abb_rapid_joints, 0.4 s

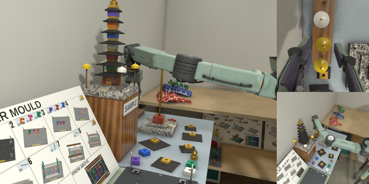R joints -29 98 89 63 73 83 -134, 887 -90 126, 7 -25 -96, -98 -18 -3, 42. Torso joints 609. Base. Camera 300 1048 427, 43 -88 -21, -89 -45 5
MoveAbsJ [-29.5,98.3,89.0,63.2,73.1,82.9,-133.9], vmax, fine, tool0;
g_MoveTo 42.3;
Set_torso [609.0];
Set_base [0.0,0.0,0.0];

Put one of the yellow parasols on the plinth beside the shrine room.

MoveAbsJ [-29.6,96.9,90.1,64.5,74.4,80.5,-134.4], vmax, fine, tool0;
g_MoveTo 36.3;
Set_base [0.1,0.1,0.0];
